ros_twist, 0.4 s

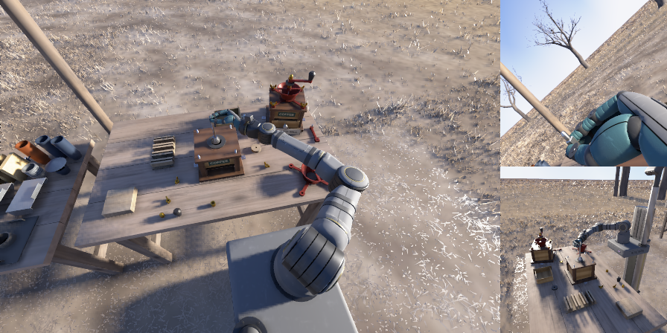R 598 171 1044, 1 100 0, 100 -1 -1, 3, tips 13 30 104, 17 44 105, 4 46 105. Base. Head -11 54. Camera 12 144 1525, 57 -12 -81, -20 -98 0

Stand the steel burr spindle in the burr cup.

twist: {linear: {x: -0.001, y: -0.004, z: -0.058}, angular: {x: 0.03, y: 0.04, z: -0.01}}
gripper: {position: 0.000}
thumb: {thumb_x: 0.000, thumb_y: 0.000, thumb_z: 0.000}
index: {index_x: 0.000, index_y: 0.000, index_z: 0.000}
middle: {middle_x: 0.000, middle_y: 0.000, middle_z: 0.000}
cmd_vel: {linear: {x: 0.000, y: 0.000}, angular: {z: 0.000}}
head: {pan: 0.00, tilt: 0.00}
